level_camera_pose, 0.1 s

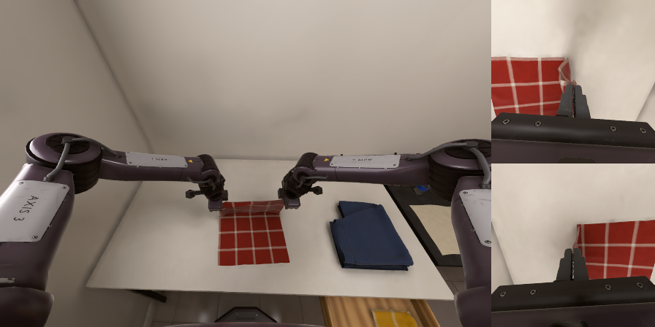R 169 648 409, -1 96 29, 3 29 -96, 2. L -114 662 403, -1 97 26, -4 -26 97, 2. Base. Head 0 46. Camera 1646, 0 72 69, 100 0 0
R542662352499596529503529404002 L471665351499597526496474597002 B500500500 E500500

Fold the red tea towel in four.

R542665348499595531503531405003 L472668346499597526496474597004 E500501
